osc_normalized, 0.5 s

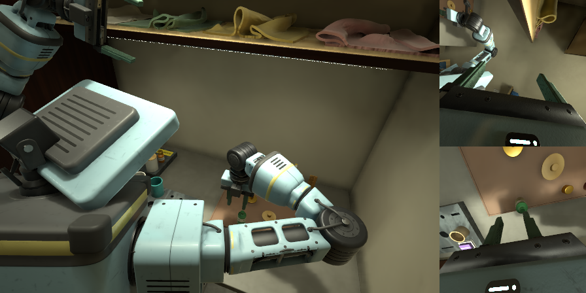R 346 -397 116, 1 0 -100, -34 -94 -1, 43. L 355 -130 647, -22 -92 -32, -4 -31 95, 110. Base. Camera -203 -317 734, 82 -2 -57, 0 -100 3

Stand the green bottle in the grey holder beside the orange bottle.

[-0.028, -0.102, -0.077, 0.000, 0.000, 0.000, 0.23, 0.000, 0.000, 0.000, 0.000, 0.000, 0.000, -1.00, 0.000, 0.000, 0.000]
